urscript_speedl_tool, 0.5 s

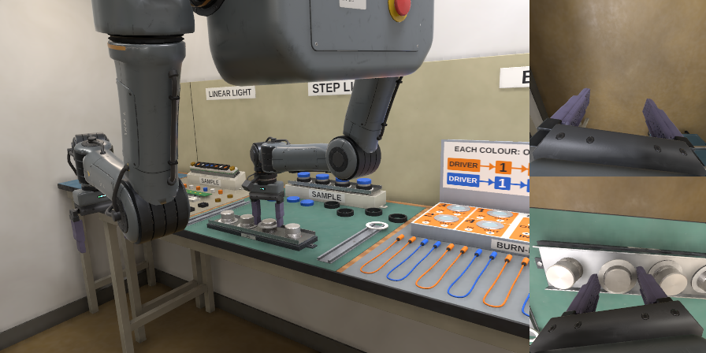R -13 400 1207, 0 100 0, -90 0 43, 65. L -384 318 894, 0 100 0, -78 0 -63, 94. Base. Camera 450, -1 21 98, 100 6 0

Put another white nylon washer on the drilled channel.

speedl(in_tool([0.001, 0.000, 0.032, 0.00, 0.00, 0.00]), a=5) # right
rq_move(36) # right
speedl(in_tool([0.000, 0.000, 0.000, 0.00, 0.00, 0.00]), a=5) # left
rq_move(0) # left
set_base([0.000, 0.000, 0.000])
